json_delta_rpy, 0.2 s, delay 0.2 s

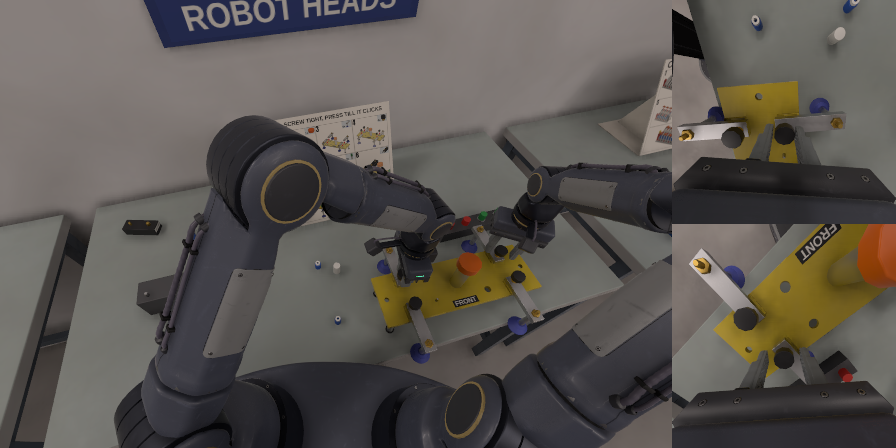R 438 -384 966, 0 0 -100, 33 94 0, 44. L 368 -145 966, 1 0 -100, 99 11 1, 30. Base. Head 1 54. Camera 46 0 1596, 59 2 -81, 3 -100 0

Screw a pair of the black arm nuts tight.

{"right": {"grip": 0.00}, "left": {"grip": 0.00}}
